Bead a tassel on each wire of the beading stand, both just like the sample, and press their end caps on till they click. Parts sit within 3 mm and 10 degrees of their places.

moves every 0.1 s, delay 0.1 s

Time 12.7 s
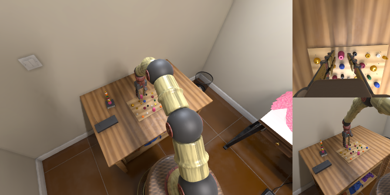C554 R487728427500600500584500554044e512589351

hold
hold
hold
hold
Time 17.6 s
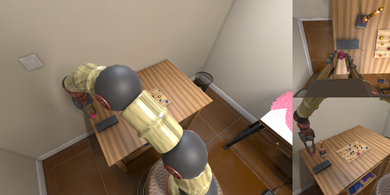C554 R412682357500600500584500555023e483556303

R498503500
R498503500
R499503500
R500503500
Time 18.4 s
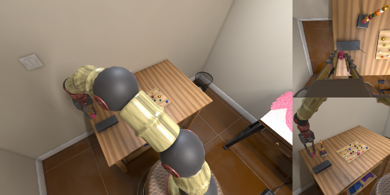C554 R411687358500600500584500555023e481558305

hold
hold
hold
R501507499
R501516499
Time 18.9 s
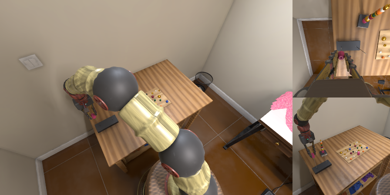C554 R411688358500600500584500555023e481559305

R501527499
R501532500
R501536499
R501536499
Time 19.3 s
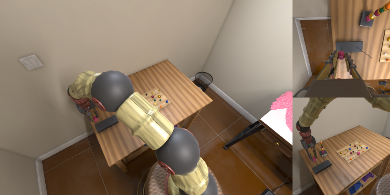C554 R411702358501600499584500555023e477566308

R501535499
R502534499
R502532499
R501527500
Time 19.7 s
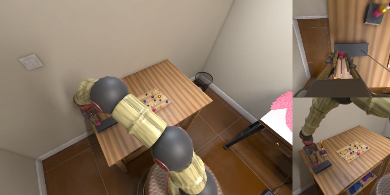C554 R411715358501600499584500555023e473573311

R501519499
R502511499501501501512
hold
R501499499
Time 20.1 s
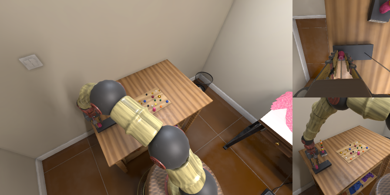C554 R412723358500600500584500554023e471578313

hold
hold
hold
hold
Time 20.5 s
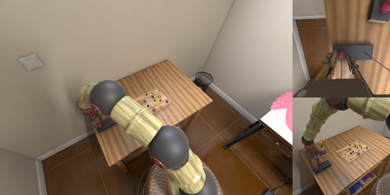C554 R411723358500600500584500554035e471578313

hold
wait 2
R497494506
R493490514
R487484525
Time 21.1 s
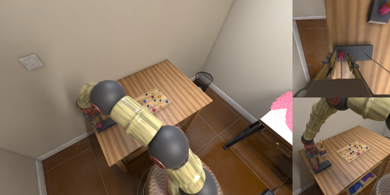C554 R410722360500600500584500554035e471579313

R486481533500500500508
R495479541
R510482542
R526487540
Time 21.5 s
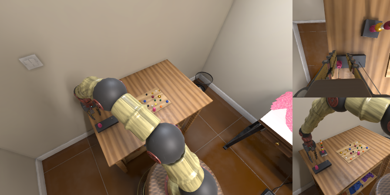C554 R407715374500600500584500554035e471582318

R535491537
R543497531
R546500527
R548502523
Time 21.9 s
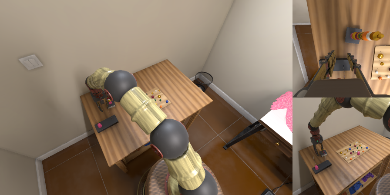C554 R423713390500600500584500554043e481580327

R549504521
R550505520
R551508518
R551509517
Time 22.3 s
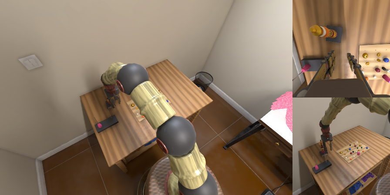C554 R444716399499600500584501554043e490578333

R550510515
R547511513
R543513511
R534513509
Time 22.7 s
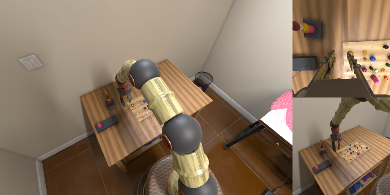C554 R461721405499600500584501554043e497578337

R525514505
R513512502
R505509500
R501504500
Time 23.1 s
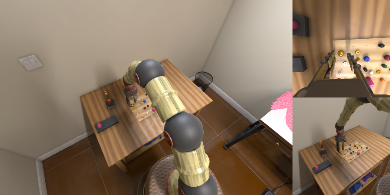C554 R469728407500600500584500554043e502582341

hold
R501498499
hold
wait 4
R500498499
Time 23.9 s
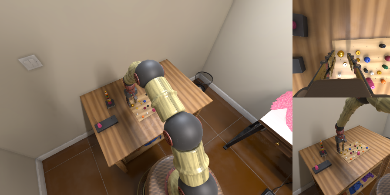C554 R469728407500600500584500554043e502582341

hold
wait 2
R501499500
R500501499
R500503499
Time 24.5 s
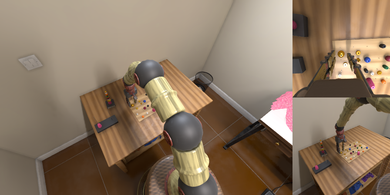C554 R469728407500600500584500554043e501582341

R500504499
R501504499
R501504499
R501504499
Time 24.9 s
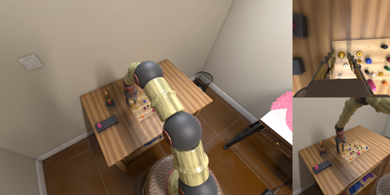C554 R469731407500600500584500554043e501584342

R501504499
R501503499
R501502499
R501502499
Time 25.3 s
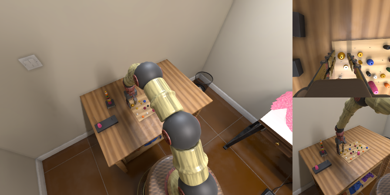C554 R469733407500600500584500554043e501586342

R501498499
hold
hold
hold
